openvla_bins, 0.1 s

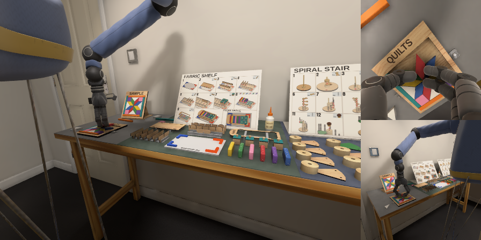R -406 29 863, 6 96 26, 35 23 -91, 13, tips 0 -21 159, 15 15 160, -15 15 160. Camera 254, -5 -96 -26

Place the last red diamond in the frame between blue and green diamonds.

128 129 128 128 128 128 0 128 128 128 128 128 128 128 128 128
